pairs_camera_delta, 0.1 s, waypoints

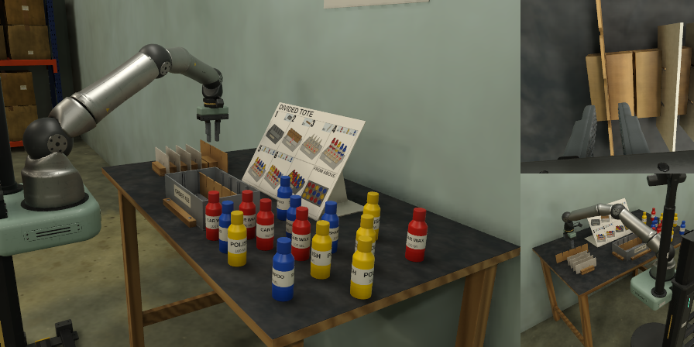R -179 -132 1759, -2 96 28, -88 12 -46, 22. Base. Camera 482, 1 -96 -28

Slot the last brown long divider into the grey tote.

position x=+0 y=+29 z=+9 rotation rx=+0.1 ry=+0.0 rz=+0.0
